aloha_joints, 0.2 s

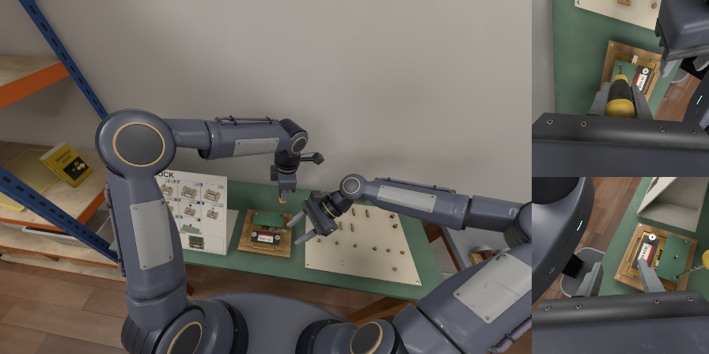R joints 37 46 58 114 -16 52 -87, 346 -38 1016, -31 64 -70, 90 44 0, 52. L joints -17 37 22 89 -31 71 -31, 449 10 1076, 0 0 -100, -99 -16 0, 29. Torso joints 577. Base. Camera 52 11 1589, 66 10 -74, 14 -99 0
[-0.297, 0.651, 0.376, 1.556, -0.538, 1.235, -0.540, 0.26, 0.648, 0.807, 1.004, 1.983, -0.271, 0.913, -1.510, 0.47, 0.577, 0.000, 0.000, 0.000]

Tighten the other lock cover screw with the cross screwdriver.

[-0.371, 0.636, 0.265, 1.556, -0.476, 1.213, -0.098, 0.00, 0.648, 0.807, 1.004, 1.983, -0.272, 0.913, -1.510, 0.47, 0.577, 0.000, 0.000, 0.000]
